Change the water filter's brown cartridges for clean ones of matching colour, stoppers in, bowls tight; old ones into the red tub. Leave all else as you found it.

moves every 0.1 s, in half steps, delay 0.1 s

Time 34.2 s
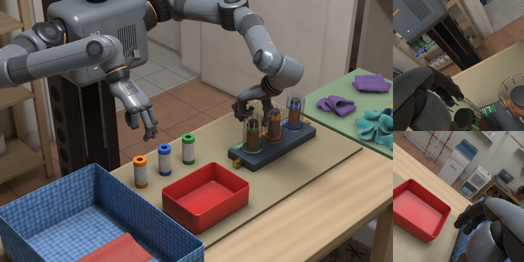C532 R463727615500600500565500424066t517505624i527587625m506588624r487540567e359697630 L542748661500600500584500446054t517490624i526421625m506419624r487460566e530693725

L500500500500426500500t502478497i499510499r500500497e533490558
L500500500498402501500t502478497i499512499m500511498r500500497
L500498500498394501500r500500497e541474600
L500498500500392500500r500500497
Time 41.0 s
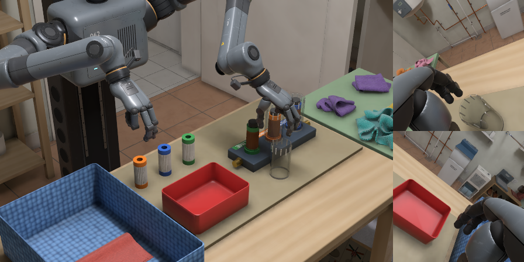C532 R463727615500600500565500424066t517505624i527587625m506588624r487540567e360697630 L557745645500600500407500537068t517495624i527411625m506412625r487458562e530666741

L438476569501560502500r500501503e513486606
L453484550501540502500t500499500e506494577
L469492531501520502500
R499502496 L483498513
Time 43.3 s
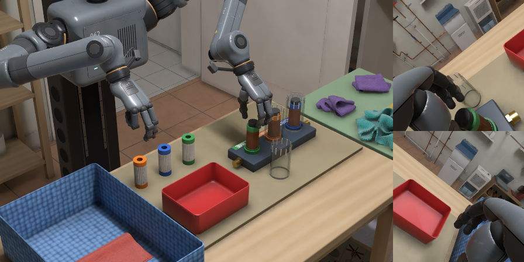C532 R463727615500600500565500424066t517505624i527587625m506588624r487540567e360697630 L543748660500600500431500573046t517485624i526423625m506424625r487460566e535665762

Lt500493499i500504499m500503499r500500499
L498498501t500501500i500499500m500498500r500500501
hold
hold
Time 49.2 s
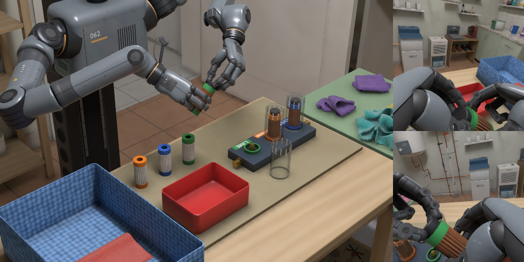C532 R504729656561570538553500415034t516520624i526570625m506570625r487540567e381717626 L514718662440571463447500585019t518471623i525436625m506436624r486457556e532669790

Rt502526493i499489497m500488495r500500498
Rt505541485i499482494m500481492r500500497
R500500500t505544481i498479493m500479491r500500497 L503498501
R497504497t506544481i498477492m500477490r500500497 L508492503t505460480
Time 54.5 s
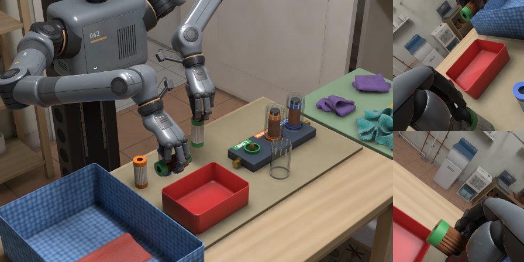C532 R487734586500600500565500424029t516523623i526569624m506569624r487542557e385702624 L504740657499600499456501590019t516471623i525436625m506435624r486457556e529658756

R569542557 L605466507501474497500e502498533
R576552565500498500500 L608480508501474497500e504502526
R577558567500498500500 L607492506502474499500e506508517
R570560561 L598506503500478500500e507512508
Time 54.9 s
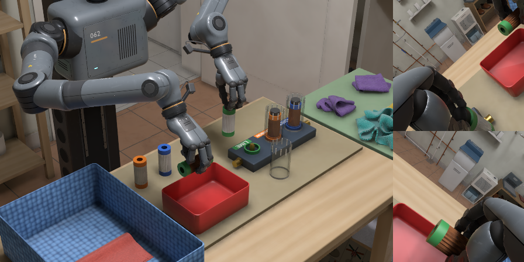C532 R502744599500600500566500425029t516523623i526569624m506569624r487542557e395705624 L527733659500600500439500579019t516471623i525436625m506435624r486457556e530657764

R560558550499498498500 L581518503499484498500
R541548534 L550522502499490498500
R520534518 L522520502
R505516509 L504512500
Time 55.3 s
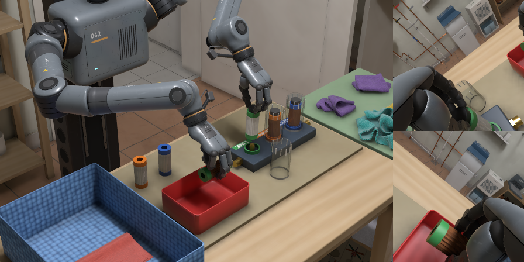C532 R513755608500600500567500425029t516523623i526569624m506569624r487542557e406710627 L542737660499600500431500572019t516471623i525436625m506435624r486457556e532660765

hold
hold
hold
hold
L501500502
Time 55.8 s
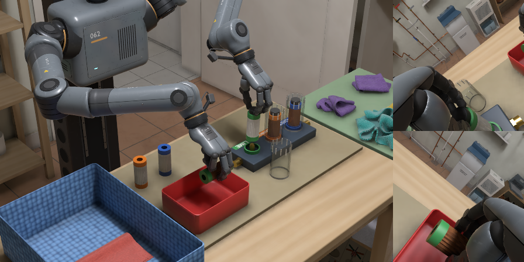C532 R514757609500600500567500425029t516523623i526569624m506569624r487542557e407711627 L543738660500600500431500572019t516471623i525436625m506435624r486457556e532661765

R501510502 L500506500
R500530504 L500520500499500498500
R500552504 L500528500
R501568504499498503500 L500528500
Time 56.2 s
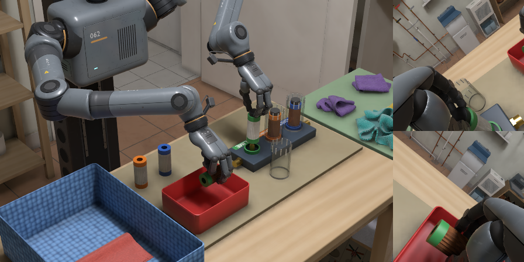C532 R513761609500600500567500425029t516523623i526569624m506569624r487542557e407712627 L543741660501600500431501573019t516471623i525436625m506435624r486457556e533662764

R501564504 L500526500
R501548504 L498524501
R504530505e502520506 L498522501
R505524507 L498522501
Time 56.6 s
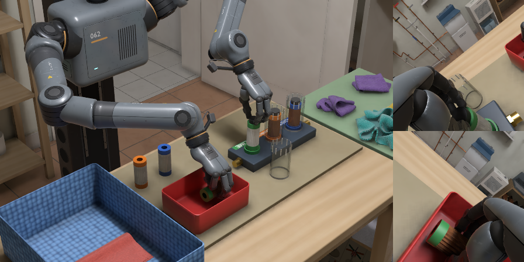C532 R514773610499600500567500426029t516523623i526569624m506569624r487542557e408717628 L543747660501600500431501572019t516471623i525436625m506435624r486457556e534664763

R504516505 L500516500
R503506501 L500506500
Rt507543481m500478491r500501500
hold
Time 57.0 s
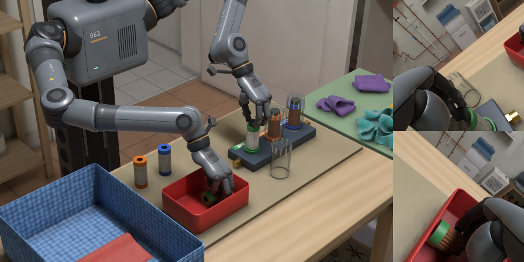C532 R515776611499600500567500426029t516523623i526569624m506569624r487542557e409719629 L543749660501600499431501573019t516471623i525436625m506435624r486457556e535665762

R499500498 L500504500t508459479m500522489
Rt503523493i499488497m500488496 Lt504478492i499512496m500511495
R500498500t499500500i500499500m500499500r500499500 Lt499500500i500501500m500501500
Rt500499500i500501500m500501500 L500502500t499501500i500499500m500499500
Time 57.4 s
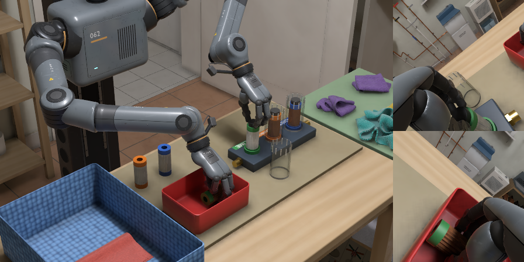C532 R515776610499600500567500426030t517523623i526569625m506569625r486543557e409719629 L542749660501600499431501572020t516472623i525436625m506435624r486457556e534665762

Rt500499500i500502500m500502500 L500500500t500501500i500498500m500498500
R500498500i500502500m500502500 Li500498500m500498500
R500496500t500499500i500502500m500502500 L500498500t500501500i500497500m500497500
R500488500t500493500i501508500m500508500r500499504 L500486500t500507500i501492500m500491500r500501504
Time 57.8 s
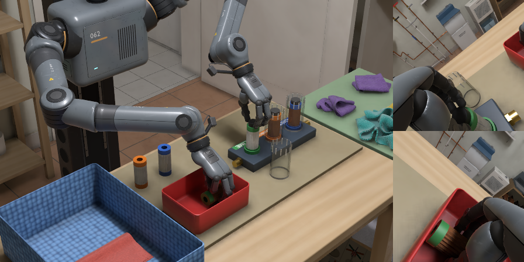C532 R515776610499600500567500426036t516520623i526572625m506572625r487542557e409719629 L543749660501600500431501572025t516475623i525433625m506433624r486457556e534665762

R501472502t501491500i501508500r500498506 L501470502t501513500i501487500m500486500r500503506
R501446502t501495500i500505500r500498506 L507458495500494500500t501516500i501484500m500484500r500502507
R500416500t500499500r500500505 L518452485500484500500t501516500i502484500m500484500r500501505
R489406500t500501500r500500504 L534464466500468500500t500511500i501489500m500490500r500500504
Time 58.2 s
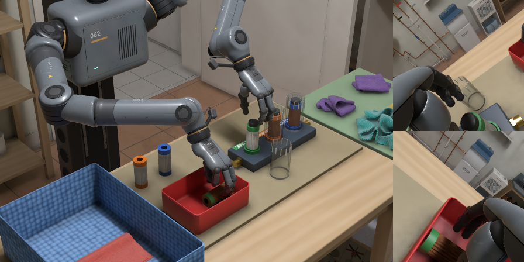C532 R515767611499600500567500426050t517513623i526579625m506579625r487540563e408716628 L544742659501600499429501570055t517489623i527418625m506417625r487460563e534663763

R473410502 L555484442502448499500
R446420499502502499500t500501500 L563506429502438499500e477508389
R418426499r500500501 L563522429500438500500r500500501e473522384
R399432504500502500500 L549528445500452500500
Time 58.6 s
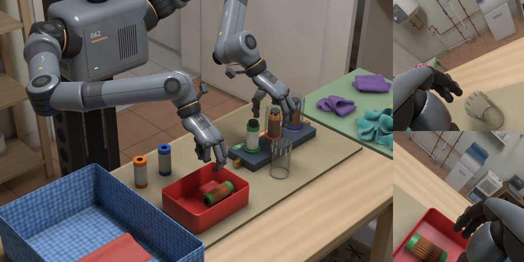C532 R509750611500600500567500426049t517514623i526579625m506580625r487540566e402708625 L554739649500600500410500543071t516497623i528410625m506409625r487460566e530663747

R392436509500502500500 L530528467500472500500
R390442510e400476502 L517520487499488498500
R390444510503502501500 L508510499
R391452507 L503502501
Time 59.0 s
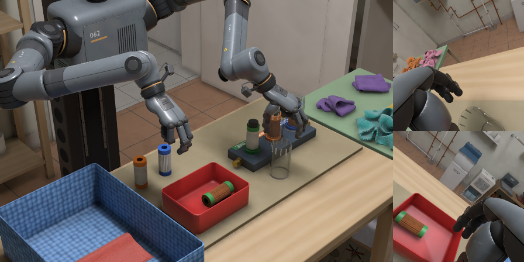C532 R486736612501600499566499425049t517514623i526579625m506580625r487540567e381701624 L562745640499600501402499520072t516497623i528410625m506409625r487460567e527669732

R397458505501502502500 L501500502
R419466506
R448478503
R475490501
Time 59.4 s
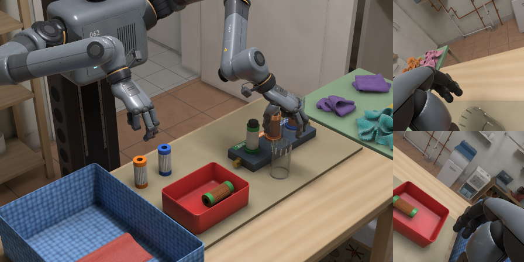C532 R463726613501600499565499424049t517514623i526579625m506580625r487540567e360694630 L562745641500600501402500520072t516497623i528410625m506409625r487460567e527668732

R491498499
hold
hold
hold
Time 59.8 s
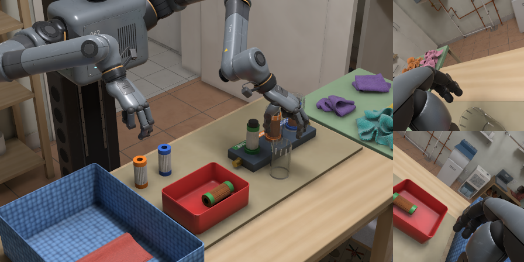C532 R461725613500600500565500424049t517514623i526579625m506580625r487540567e357692631 L562745641500600501402500520072t516497623i528410625m506409625r487460567e527668732

L497514499t500497501i500499500
L496532500t501491501i500502500m500503500r500500499
R500500500 L498544501t500498500i500501500m500502500r500500501
L500544500498500501500t500496500i500501500m500503500r500501500
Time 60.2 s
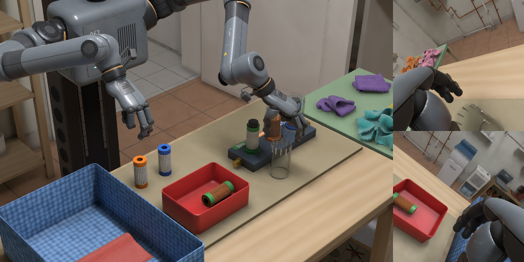C532 R461725613500600500565500424049t517514623i526579625m506580625r487540567e357693631 L562750641500600501402500520066t517492624i527410625m506411625r487460566e528670732

L498536501t500487499i500507500m500507499r500500498
L499526503t500502500i500501500m500501500r500499500
L498514501r500500501
L500506500t500509500m500497501
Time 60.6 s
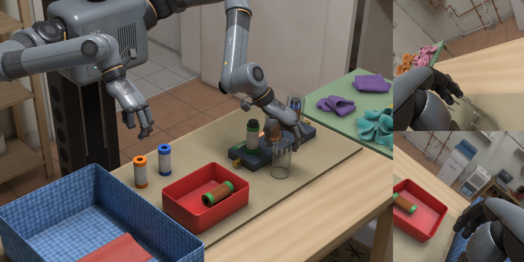C532 R461725613500600500565500424049t517514623i526579625m506580625r487540567e357692631 L562757641500600500402500520059t517489624i527414625m506414624r487459566e529674730

Lt500504500m500498500
Lt500501500m500499500
L501498502
hold
L501500502t500496500i500504500m500505500
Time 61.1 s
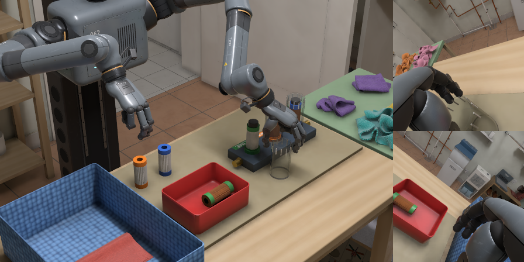C532 R461725613500600500565500424049t517514623i526579625m506580625r487540567e357692631 L562757640500600500402500520067t517495624i527412625m506412625r487460567e529674730

L501504502
Lt500496500i500504500m500505500
L501502502t500497500i500504500m500505500
Lt500496500i500504500m500505500
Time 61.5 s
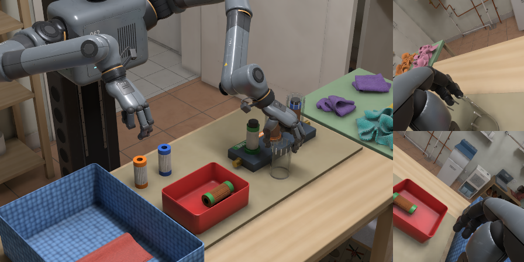C532 R461725613500600500565500424049t517514623i526579625m506580625r487540567e357692631 L562757641500600500402500520059t517491624i527416625m506417625r487460567e529674731

Li500504500m500505500
Lt500501500i500505500m500501500
Li500501500
Lt501490499i500503499m500505499r500500499
Lt501479498i499507499m500510498r500500497
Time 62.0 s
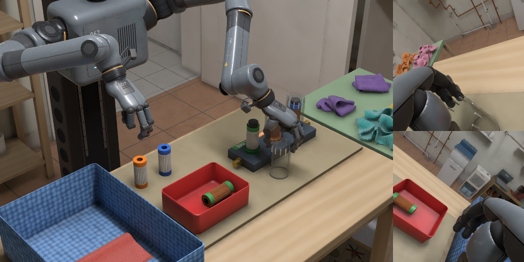C532 R461725613500600500565500424049t517514623i526579625m506580625r487540567e357692631 L562757641500600500402500520054t517491624i527420625m506420625r487460567e529674731

L500490500t502472495i499512498m500513496
L500474500r500500497
L500450500500490500500t502473495i499514498m500515496r500500497e487478501
L498424501500472500500r500500497e476470492
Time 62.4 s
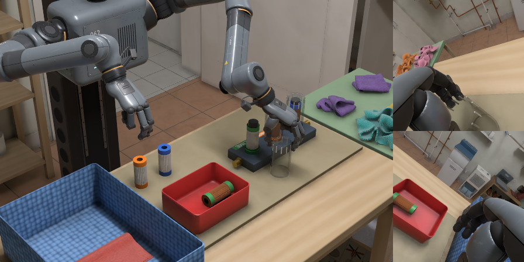C532 R461725613500600500565500424049t517514623i526579625m506580625r487540567e357692631 L562755641500600500402500520050t517487624i527421625m506421624r487460564e529673731

L493404505500450500500r500500497e469468480
L487398511502430499500e459472466
L477402524502416499500r500500497e455478460
L466408534502412499500e456482463
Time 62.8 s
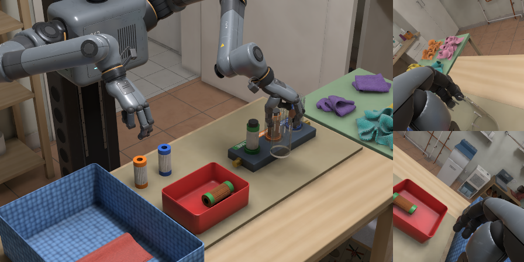C532 R461725613500600500565500424049t517514623i526579625m506580625r487540567e357693631 L561739642500600499400500492050t517487624i526421625m506422624r487460561e523667727

L455418545502412499500e461482472
L447432557503412501500r500499499e466478485
L445460562503420501500e467470493
L449494556502432499500e469470497
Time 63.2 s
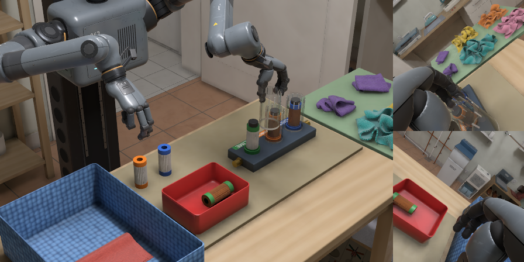C532 R461725613500600500565500424049t517514623i526579625m506580625r487540567e357693631 L551719652500600499431499427050t517487624i526421625m506422624r487460558e514662722

L464532540502448499500r500499499e480486493
L482570520503468501500e497512486
L495594508503484501500e509528484
L501602502e513536484
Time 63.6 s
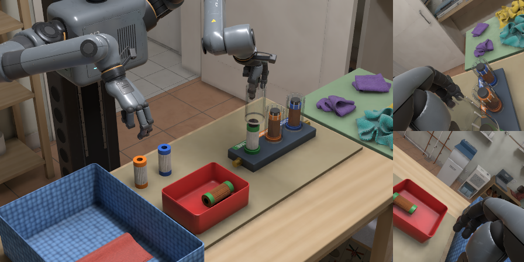C532 R461725613500600500565500424049t517514623i526579625m506580625r487540567e357693631 L543725660500600499464500407050t517487624i526421625m506422624r487458557e511659721

L500582500e509530486
L498552501
L498524501
L499508503
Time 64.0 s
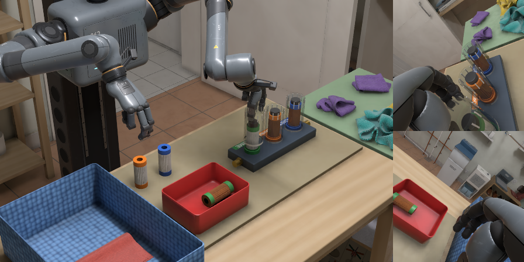C532 R461725613500600500565500424049t517514623i526579625m506580625r487540567e357693631 L543742660500600500467500406050t517487624i526421625m506422624r487458557e513665718

L500502500
L500500500
hold
L498502501498500501500
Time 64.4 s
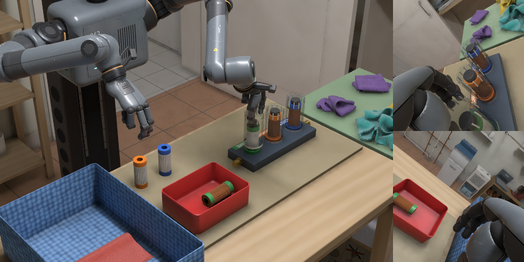C532 R461725613500600500565500424049t517514623i526579625m506580625r487540567e357693631 L543744660500600500466500406050t517487624i526421625m506422624r487458557e513666718

L497510503496500501500
L497516503
L501518502498500501500
L500514500
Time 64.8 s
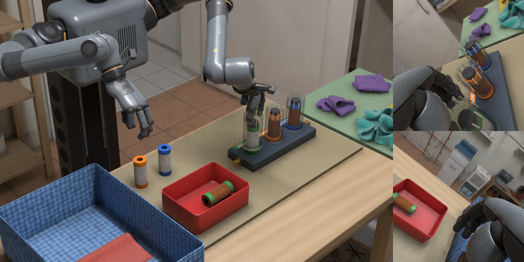C532 R461725613500600500565500424049t517514623i526579625m506580625r487540567e357693631 L542745660500600499466499406050t517487624i526421625m506422624r487458557e514666718

hold
hold
hold
L500502500502522499500
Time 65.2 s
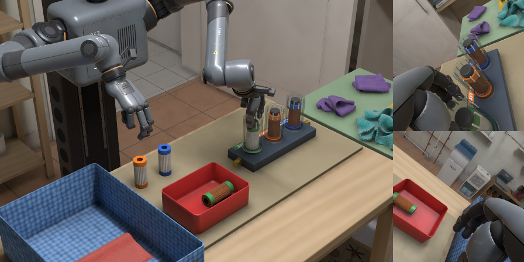C532 R461725613500600500565500424049t517514623i526579625m506580625r487540567e357693631 L542747660500600498466498406050t517488624i526421624m506422624r487458557e514666718

L500502500504548499500t502475495i499512498m500513497r500499500
L501502502502572499500t502476496i499511499e503464531
L501502502501592502500m500512497
L501502502501600502500e514454559
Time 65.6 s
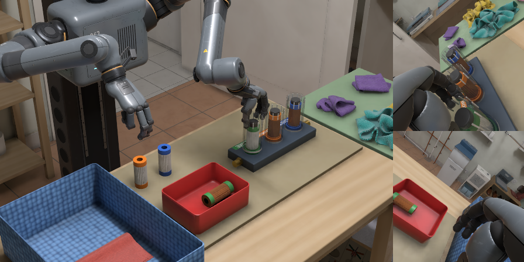C532 R461725613500600500565500424049t517514623i526579625m506580625r487540567e357693631 L543747660500600500431500428050t517488624i526421625m506422624r486457557e514662722

L501502502500600500500t501477496e532470571
L499502503500600500500e552492585
R503500501 L499502503499602503500e563512598
L499502503499602503500e567532603
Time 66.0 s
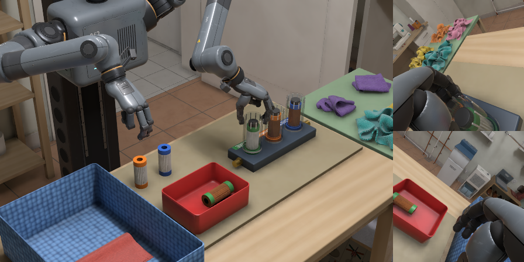C532 R461725613500600500565500424049t517514623i526579625m506580625r487540567e357693631 L543748660500600501400500495050t517488623i526421625m506422624r486457557e521656737

L499502503498602501500
L496502501498602501500e547542595
R497500499 L496500501500600500500
L497500503500596500500
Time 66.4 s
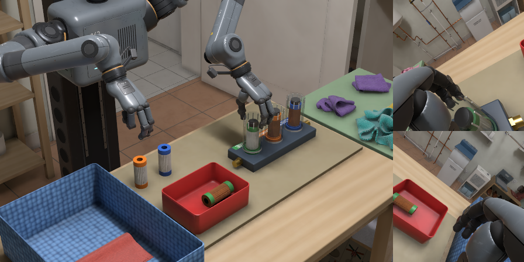C532 R462725613500600500565500424049t517514623i526579625m506580625r487540567e357693631 L543748660500600501425500566050t517487623i527420625m506421624r486457557e533663758

L497502503499592503500
L499502503499582503500
L499500503500570500500
L501500502500562500500e512526504
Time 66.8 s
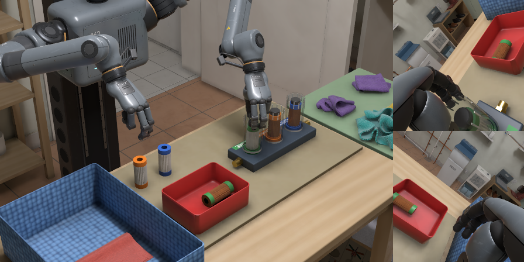C532 R461725613500600500565500424049t517514623i526579625m506580625r487540567e357693631 L543748660501600500480500598050t516487623i527420625m506421624r486457557e535666768

L500500500501562502500e526556505
L501500502501566502500e528570500
R501500502 L501500502500572500500e525574488
L501500502502580499500
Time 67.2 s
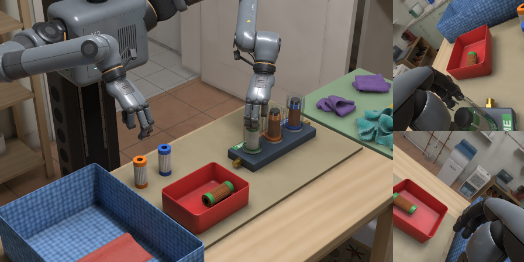C532 R461725613500600500565500424049t517514623i526579625m506580625r487540567e357693631 L543748660500600500528500596050t516487623i527421625m506421625r486457557e540676768

L501500502502592499500
L501500502500600500500t503479497
L501500502500602500500
L501500502500602500500
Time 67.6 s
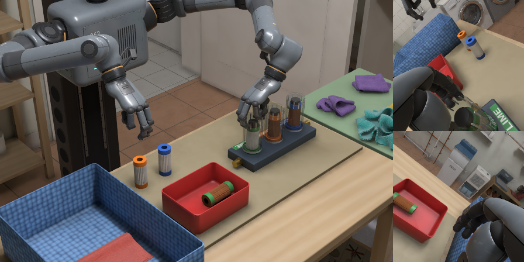C532 R461725613500600500565500424049t517514623i526579625m506580625r487540567e357693631 L542748660500600500584500555050t517487623i527421625m506421625r486457557e542689757

L499498503500600500500e471518402
L499496503501600497500
L499494503501602497500e453500406
L501494504500590500500
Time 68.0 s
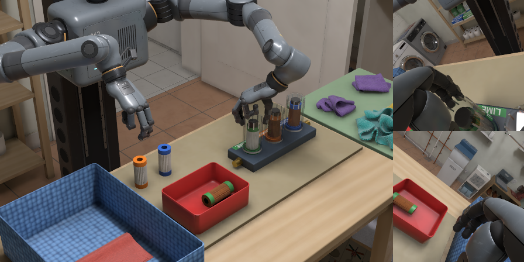C532 R461725613500600500565500424049t517514623i526579625m506580625r487540567e357693631 L542748660500600499598500481050t517488623i526421625m506422625r486457557e537694736

L501492504500574500500
L500490504501548497500e478490470
L499492503501520497500
hold
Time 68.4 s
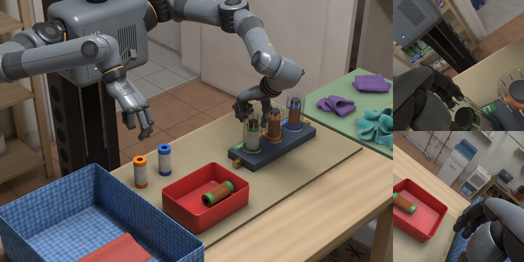C532 R462725613500600500565500424049t517514623i526579625m506580625r487540567e357693631 L542748660500600500579500439050t517488624i526421625m506422625r486457557e530694724

L501490504t501477496
Lt500478497i499510499m500511498
Lt500490499i500505499m500505499
Lt501500500i500501500m500501500
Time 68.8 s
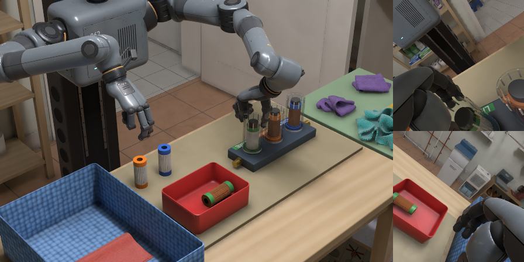C532 R462725613500600500565500424049t517514623i526579625m506580625r487540567e357693631 L542748660500600500579500438050t516488623i526421625m506421625r486457557e529694723

L499490503t501501500i500499500m500500499
R499498503 L499490503t501502500i500498500m500499499
L499494503500488500500t501502500i500498500m500498500
R500500500 L499498498500466500500t501503500i500497500m500497500
